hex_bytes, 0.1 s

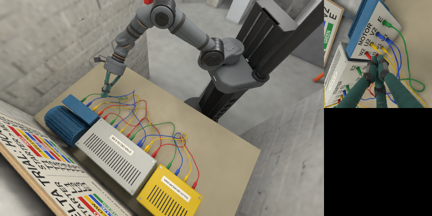R -295 676 410, -44 63 -63, -68 22 70, 4. Base. Camera 831, 2 90 45, 100 -3 0

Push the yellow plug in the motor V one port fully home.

7F882081284A8388D5F1F800800800
